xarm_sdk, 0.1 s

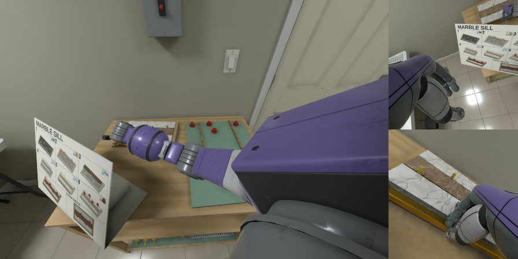R 639 -235 29, 3 -2 -100, 62 -78 4, 0, tips 15 40 124, 23 53 125, 6 53 125, -10 43 55. L 559 292 503, -37 21 -91, -79 44 42, 30, tips 15 -24 125, 23 -69 125, 6 -69 125, -10 -40 66. Base. Head -49 41. Camera 122 -63 549, 50 -56 -66, -75 -66 0
right.set_servo_cartesian([638.9, -235.1, 28.9, 177.8, -0.8, 38.5])
right.set_gripper_position(0)
right.move_thumb(14.7, 40.0, 123.8)
right.move_index(23.4, 52.5, 124.8)
right.move_middle(5.8, 53.2, 124.8)
right.move_ring(-9.9, 43.1, 55.4)
left.set_servo_cartesian([558.6, 292.3, 503.2, 155.1, 0.1, -119.1])
left.set_gripper_position(263)
left.move_thumb(15.2, -24.4, 124.6)
left.move_index(23.4, -69.1, 124.9)
left.move_middle(5.9, -69.2, 125.2)
left.move_ring(-10.1, -40.2, 65.8)
base.move(0.0, 0.0, 0.0)
head.move(-48.6, 41.3)

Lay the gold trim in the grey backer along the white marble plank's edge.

right.set_servo_cartesian([640.3, -237.2, 28.3, 177.0, -0.9, 38.6])
right.set_gripper_position(4)
right.move_thumb(17.3, 58.4, 116.1)
right.move_index(22.0, 44.1, 121.7)
right.move_middle(5.4, 46.3, 121.2)
right.move_ring(-9.9, 42.7, 55.8)
left.set_servo_cartesian([558.4, 292.3, 503.4, 155.1, 0.1, -119.1])
left.move_thumb(15.4, -24.1, 124.7)
left.move_middle(5.9, -69.4, 125.8)
left.move_ring(-10.1, -40.2, 65.9)
base.move(0.1, 0.1, 0.0)
head.move(-48.4, 41.3)
